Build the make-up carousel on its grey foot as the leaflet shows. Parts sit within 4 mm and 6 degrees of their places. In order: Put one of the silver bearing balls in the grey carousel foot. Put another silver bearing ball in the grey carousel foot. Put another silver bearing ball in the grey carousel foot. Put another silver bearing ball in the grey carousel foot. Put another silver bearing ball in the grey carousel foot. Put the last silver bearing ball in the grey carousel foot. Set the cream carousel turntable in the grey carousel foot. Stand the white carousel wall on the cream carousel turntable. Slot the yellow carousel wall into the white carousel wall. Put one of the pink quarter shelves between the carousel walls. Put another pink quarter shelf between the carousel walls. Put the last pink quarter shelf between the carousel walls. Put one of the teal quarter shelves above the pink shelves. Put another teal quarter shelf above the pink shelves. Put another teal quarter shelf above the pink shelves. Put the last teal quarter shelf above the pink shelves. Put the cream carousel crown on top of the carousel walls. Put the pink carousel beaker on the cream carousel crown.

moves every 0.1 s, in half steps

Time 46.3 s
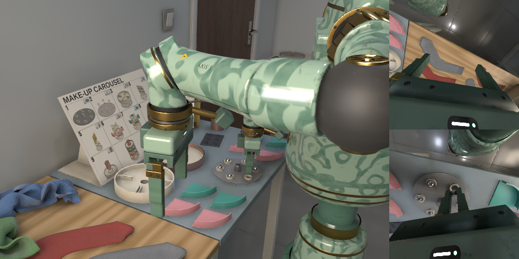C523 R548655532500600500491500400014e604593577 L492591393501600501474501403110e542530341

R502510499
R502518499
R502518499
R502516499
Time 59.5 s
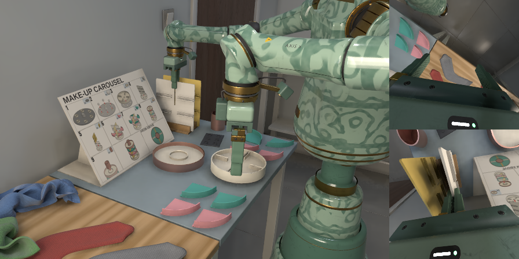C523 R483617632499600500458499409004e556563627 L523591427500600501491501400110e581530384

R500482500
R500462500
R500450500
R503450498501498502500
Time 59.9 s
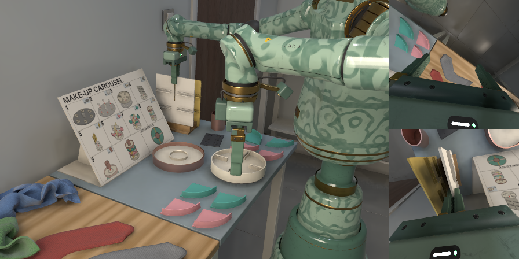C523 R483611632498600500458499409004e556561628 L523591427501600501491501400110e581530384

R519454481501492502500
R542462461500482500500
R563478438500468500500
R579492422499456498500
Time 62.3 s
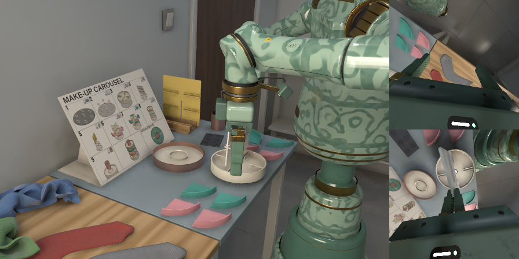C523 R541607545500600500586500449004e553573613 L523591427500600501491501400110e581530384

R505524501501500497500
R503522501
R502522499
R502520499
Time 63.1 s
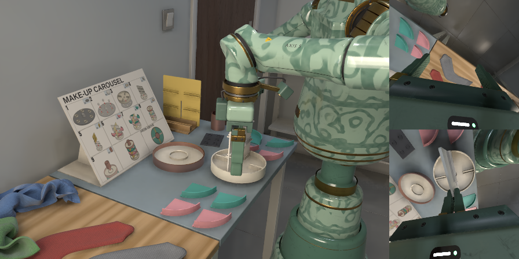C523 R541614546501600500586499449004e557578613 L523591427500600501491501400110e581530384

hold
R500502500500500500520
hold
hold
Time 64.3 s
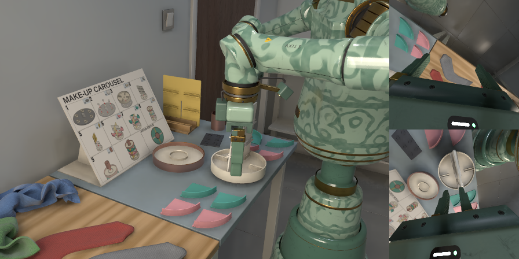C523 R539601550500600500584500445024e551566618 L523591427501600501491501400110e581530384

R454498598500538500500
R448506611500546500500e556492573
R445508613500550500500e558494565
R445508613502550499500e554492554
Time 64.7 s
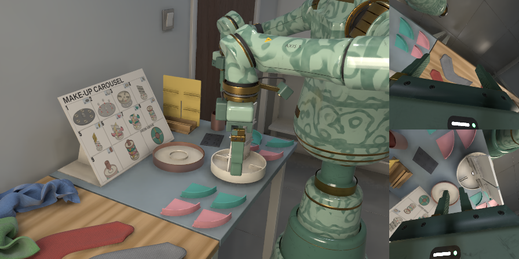C523 R528602572501600499562499422024e563565633 L523591427500600501491501400110e581530384

R447508612502550499500e548490544
R448508614502550499500e541490536
R446508615501548502500
R447508612501548502500
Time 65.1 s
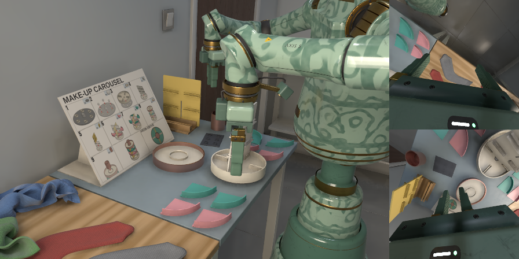C523 R517603596501600499530499405024e572562641 L523591427500600501491501400110e581530384

R446508610503550501500
R446508610503550501500
R446508610501548502500
R446508610501548502500e483498492
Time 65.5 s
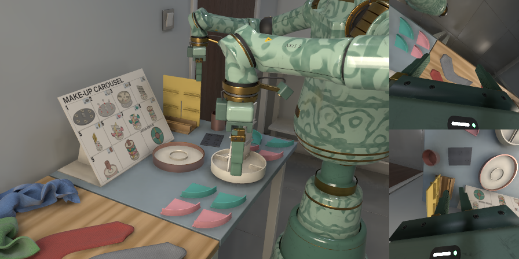C523 R505605621500600499493499400024e573560643 L523591427500600501491501400110e581530384

R444508609503548501500e473500483
R452508595502544499500
R461504575501534502500
R475502548503522501500
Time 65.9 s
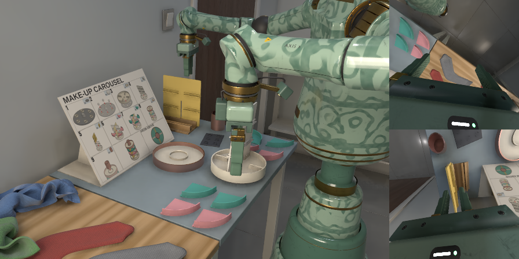C523 R495606642500600499462499407024e567559639 L523591427500600501491501400110e581530384

R490502518503510501500
hold
hold
hold
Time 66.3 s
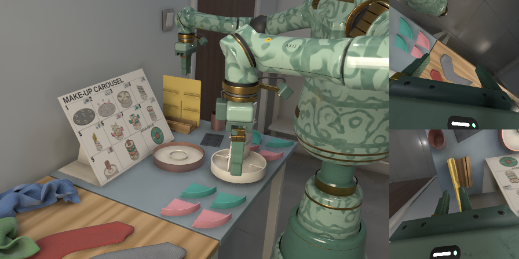C523 R494606644500600500458500409024e565558639 L523591427500600501491501400110e581530384

hold
R501514497
R503528493498500501500
R503536493
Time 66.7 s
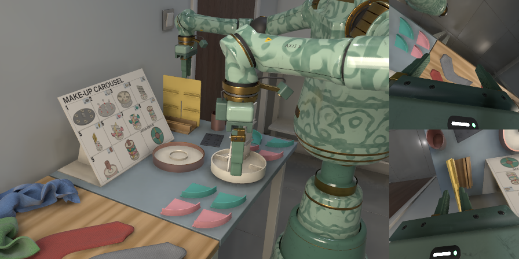C523 R494609644500600500458500409024e566560638 L523591427500600501491501400110e581530384

R501536497
R500530500
R500520500500500500476
R502510499
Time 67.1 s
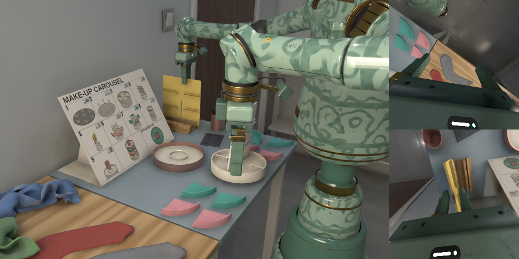C523 R494616644500600499458499409022e566562637 L523591427501600501491501400110e581530384

hold
hold
R500496500
R500480500
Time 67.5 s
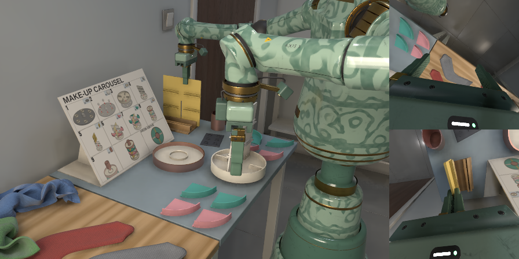C523 R494616643500600499458500409003e566562637 L523591427501600501491501400110e581530384

R500462500
R500452500
R502448499
R508444486500492500500
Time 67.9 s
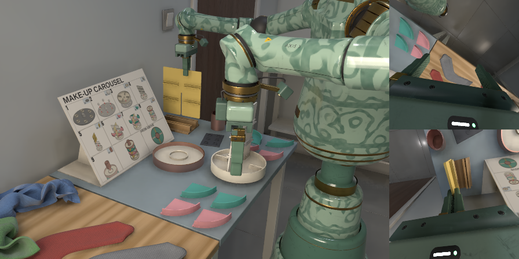C523 R494606643500600499459499409003e566559639 L523591427501600501491501400110e581530384

R513438471500480500500
R521440454500460500500
R527444441500442500500
R529446436498434501500
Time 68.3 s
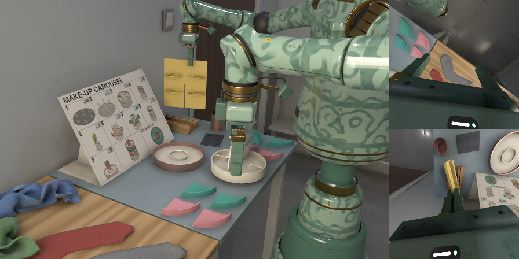C523 R499594632500600500491500400003e568555642 L523591427501600501491501400110e581530384

R529448433498432501500
R531448432500430500500
R531446432500430500500e497484502
R531446432500430500500e492476502
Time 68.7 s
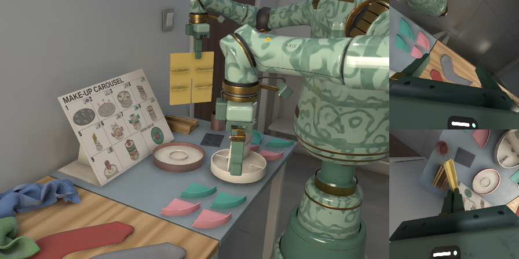C523 R505583618500600500541500409003e569551644 L523591427501600501491501400110e581530384

R530446430500428500500e493458507
R533446431500430500500e490446506
R532446429497430499500e487448501
R532448429499430498500e485452498
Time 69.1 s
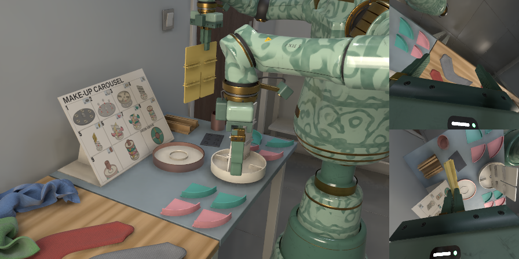C523 R512572603500600500581500441003e566541645 L523591427501600501491501400110e581530384

R533450428500430500500e481450493
R534454425500430500500e479452489
R535460423499430498500e471458480
R537468422499430498500e468464475
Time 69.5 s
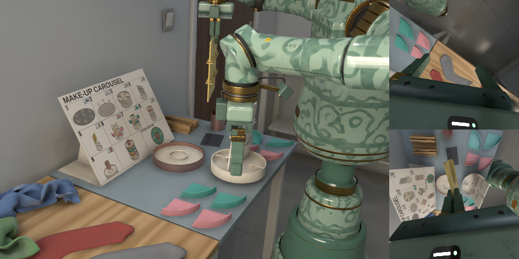C523 R519563587501600500599499489003e561531642 L523591427501600501491501400110e581530384

R535472420498430501500e470468474
R537478419498430501500e467474469
R539484418500430500500e461480458
R541492417499430498500e457488453
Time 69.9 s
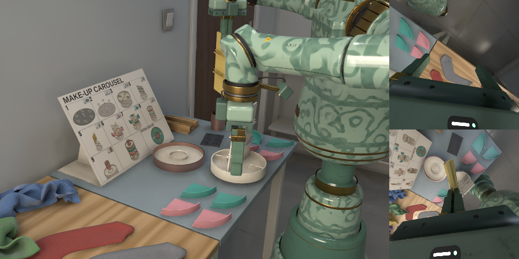C523 R527559570500600501591500540003e554525635 L523591427500600501491501400110e581529384

R539496418499432498500e458490451
R539498418499432498500
R537496422498436501500
R530498435498446501500
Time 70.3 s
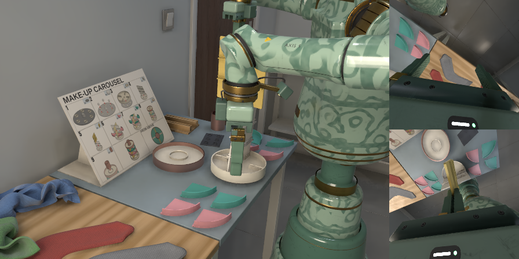C523 R535559553500600501561500579003e544524622 L523591427500600501491501400110e581529384

R523498453500460500500e478492464
R513498476499480498500e490490480
Re498498497
hold
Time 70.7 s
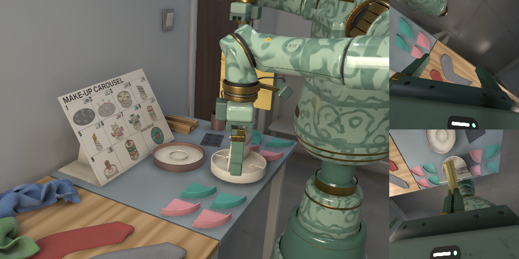C523 R537559548500600500550500586003e541523617 L523591427500600501491501400110e581530384

R501500502500500500500
R502500499
R506508494501502502500
R512518493502502503500
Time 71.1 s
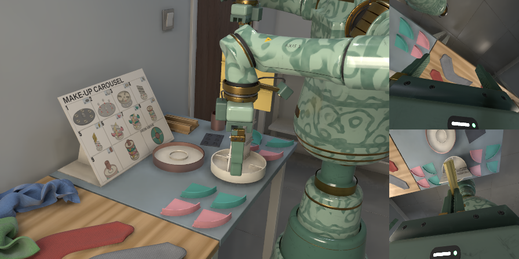C523 R538561547499600501551500586003e541524616 L523591427501600501491501400110e581530384

R510526494
R505532497
R500544500
R500558500
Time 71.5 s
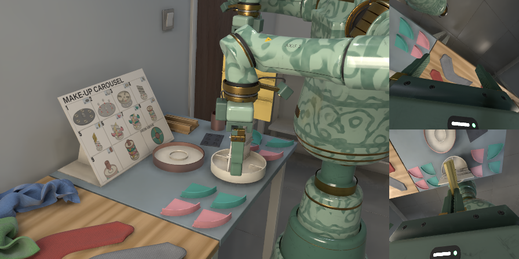C523 R539569547499600501551499586003e540529616 L523591427500600501491501400110e581530384

R500574500
R502582499
R503568501
R503546501
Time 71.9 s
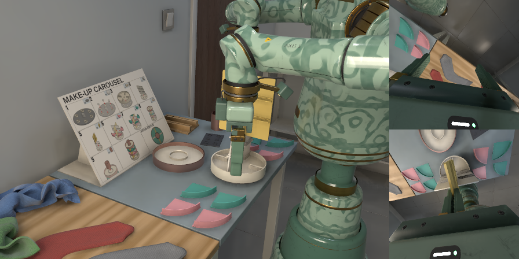C523 R539585547499600502551499586003e542543616 L523591427501600501491501400110e581530384

R500534500e509540499
R500530500
R497532502
R495538503500502500500
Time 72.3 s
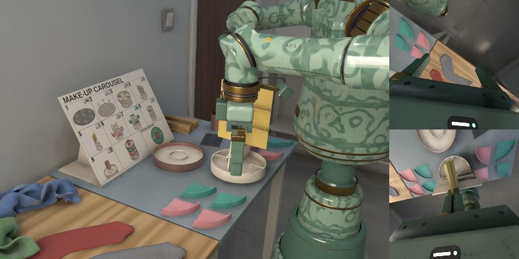C523 R538593547499600502551499586003e544551616 L523591427500600501491501400110e581529384

R497550502
R498560501
R501560502
R503552501e526554501
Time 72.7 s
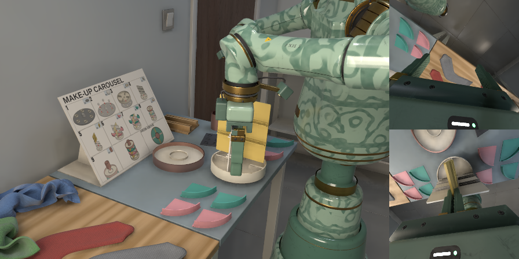C523 R538605547498600502551499586003e548561616 L523591427501600501491501400110e581529384

R503540501e521542499
R502528499
R500522500
R500522500
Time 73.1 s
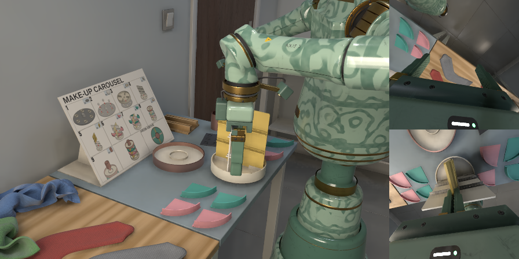C523 R538612547498600502551499586003e551568616 L523591427500600501491501400110e581530384

hold
R503506501
hold
hold
R504508500500500500521
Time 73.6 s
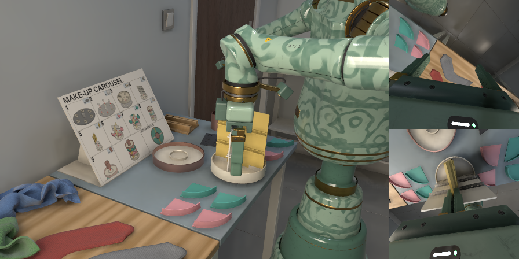C523 R537612547499600501551499586004e552569616 L523591427501600501491501400110e581530384

hold
hold
R500498500
R500486500 L497506507500510500460
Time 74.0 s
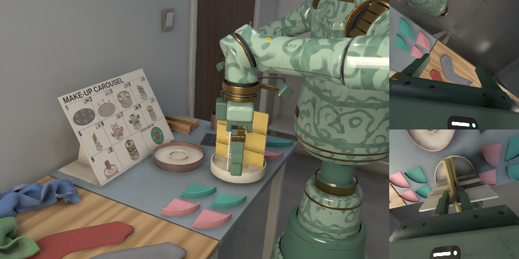C523 R538613547499600501551499586024e552570616 L523591427500600501490501400110e581530384

R500466500 L493520519500526500460
R500454500 L485534530500542500460
R498450501 L481544538500556500460
R501452518 L478548541500564500460
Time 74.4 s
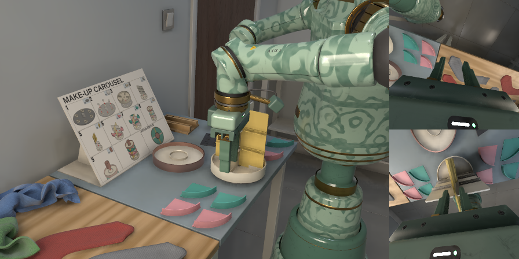C523 R538603547499600501551499586024e548562616 L520599434501600500457501410031e573528386

R503458547e513470544 L478550544501566502479
R506468579e538480570 L479548546501566502500
R508480605500500500500e564484590 L479548546501566502500
R509488619e584484596 L479550546501566502500
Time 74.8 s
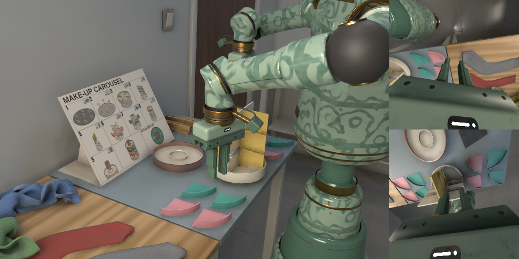C523 R539597566498600501551500586024e556557630 L515610444501600500419501441020e560528392

R508490621e597482593 L479550546501564502500
R508490621e602476583 L479550543501564502500
R511490622502500499500e608470573 L479550543501564502500
R511490622 L478548544501566502500
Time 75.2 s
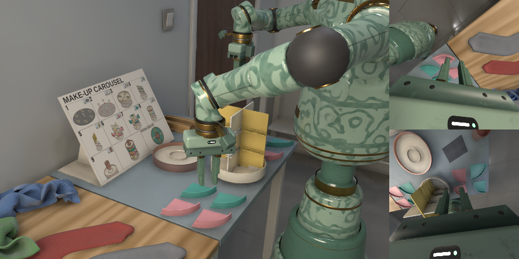C523 R541595591498600501551500586024e578552649 L510621454501600500401501486020e548532400

R511490622502500499500 L478548544501566502500
R508488621 L478550544501566502500e457524545
R509488619 L477550542501564502500
R508490605502500499500 L477550542501564502500
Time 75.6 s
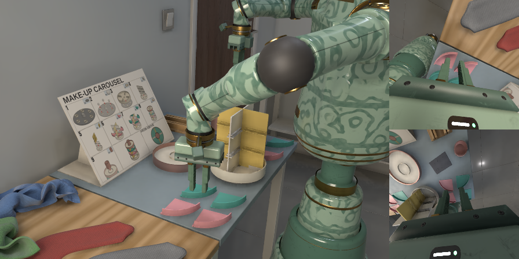C523 R543593617498600501552500586024e601540658 L505633463501600500406501534020e539538410

R508492582 L478550544501566502500
R505494551 L478550544500566500500
R502498522 L477550542500566500500
L477550542501564502500
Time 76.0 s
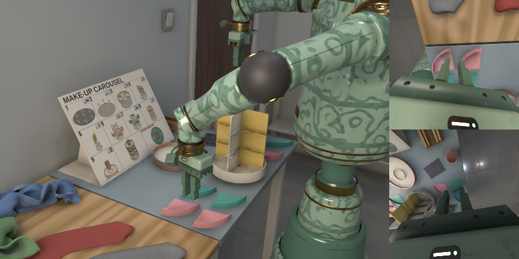C523 R544592626498600501552500586024e608533659 L501644473501600500433501575020e533546421

L477550542501564502500
L481542538501556502500
L485532530501544502500
L490520518501528502500
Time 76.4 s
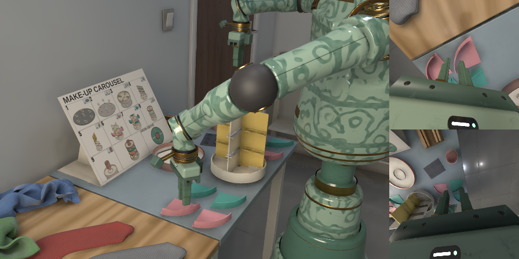C523 R544592626498600501552500586024e608533659 L497653481501600500466501594020e530554431

L495508508501512502500
hold
hold
hold
hold
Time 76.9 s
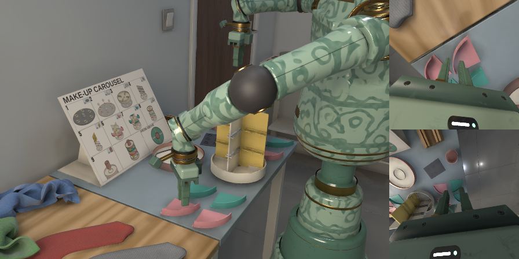C523 R544592626498600501552500586024e608533659 L497653481500600500468500595020e530555433

L501520497
L501540497e501520518
L502542499
L500530500
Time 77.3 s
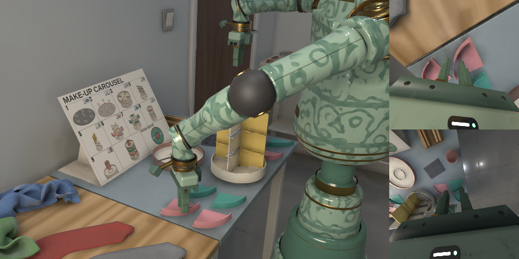C523 R544592626498600501552500586024e608533659 L497659481500600500468500595020e530559435

L502518499500498500500
L502506499498498501480
hold
L500498500
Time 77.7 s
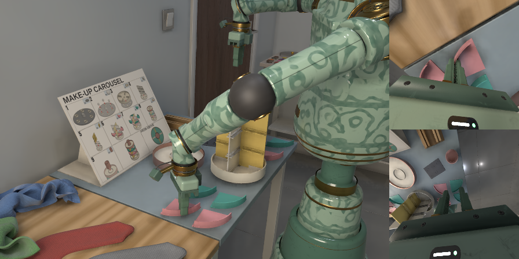C523 R544592626498600501552500586024e608533659 L497662481500600499467501594004e531560436

hold
L500494500
L500474500
L501452502502502499500
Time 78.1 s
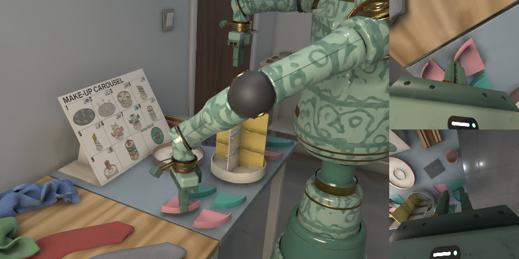C523 R544592626498600501552500586024e608533659 L497658481500600499467500595004e530559436

L503446517502510499500
L507450535500520500500
L510464550500538500500
L510476559500554500500
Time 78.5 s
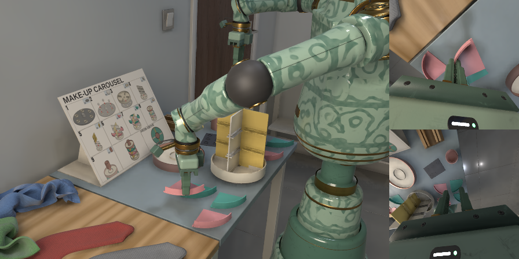C523 R544592626498600501552500586024e608533659 L498649489500600500488500599004e528554435

L510480566500562500500
L511480568500564500500e484494547
L512480565500566500500e485494549
L512482565500566500500
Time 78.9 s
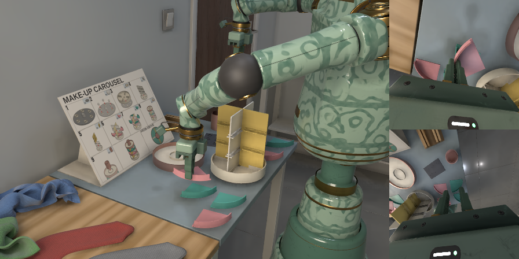C523 R544592626498600501551500586024e608533659 L501645504500600500536500593004e525553445

L511480568502564499500
L511480568500564500500
L511480568500566500500
L513482567500566500500
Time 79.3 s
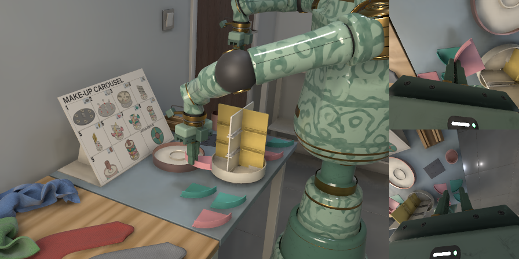C523 R544592626498600501552500586024e608533659 L503641519500600500576500565004e524553456

L512482565500564500500
L512482563500560500500
L522486559500548500500e500496547
L533490555500534500500e502496541
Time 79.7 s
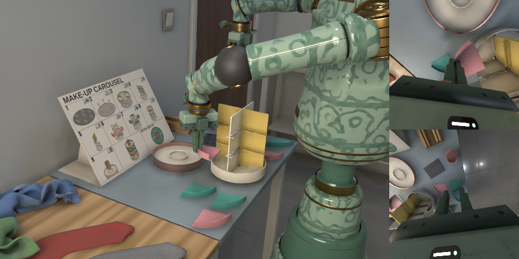C523 R544592626498600501551500586024e608533659 L507638532500600499595500530004e524553467

L544496541500518500500e503500528
L546502526502506499500e503500517
R502498499 L531504512e502500508
Le500502504
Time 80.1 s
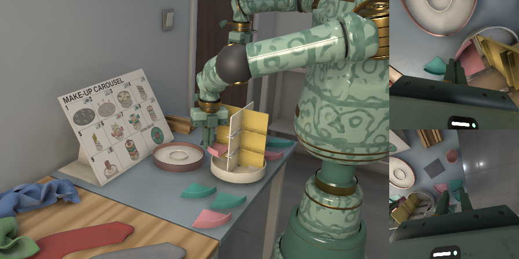C523 R544592626498600501552500586024e608533659 L515638537500600500597500525004e525553471

L503498501500500500500
L500498500
hold
hold
